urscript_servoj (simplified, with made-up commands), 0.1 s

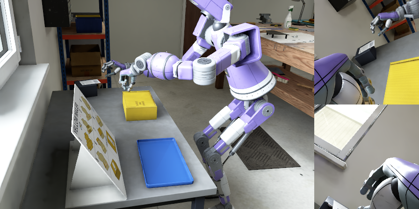R joints 53 25 1 70 119 -27 -94, 701 -305 121, 83 25 -50, 48 15 87, 21, tips 15 29 124, 23 65 126, 6 64 126, -10 40 66. L joints 106 44 -79 92 89 -42 -14, 597 73 150, 11 -17 -98, -54 81 -21, 5, tips 15 -37 124, 24 -57 125, 6 -57 125, -10 -40 66. Torso joints 361. Base. Camera 728 1490 655, -18 -90 -39, -98 19 2
right: servoj([0.9299, 0.4364, 0.0258, 1.2265, 2.0777, -0.4626, -1.6364])
right: rq_move(200)
right: set_thumb([0.015, 0.029, 0.124])
right: set_index([0.023, 0.065, 0.126])
right: set_middle([0.006, 0.064, 0.126])
right: set_ring([-0.010, 0.040, 0.066])
left: servoj([1.8441, 0.7744, -1.3801, 1.6135, 1.5586, -0.7394, -0.2436])
left: rq_move(242)
left: set_thumb([0.015, -0.037, 0.124])
left: set_index([0.024, -0.057, 0.125])
left: set_middle([0.006, -0.057, 0.125])
left: set_ring([-0.010, -0.040, 0.066])
set_torso([0.361])
set_base([0.000, 0.000, 0.0000])

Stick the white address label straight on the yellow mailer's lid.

right: servoj([0.9980, 0.3497, 0.0901, 1.0533, 2.0979, -0.5589, -1.7962])
right: rq_move(202)
right: set_thumb([0.015, 0.030, 0.124])
right: set_index([0.023, 0.064, 0.126])
right: set_ring([-0.010, 0.040, 0.067])
left: rq_move(241)
left: set_thumb([0.015, -0.036, 0.124])
left: set_index([0.024, -0.057, 0.126])
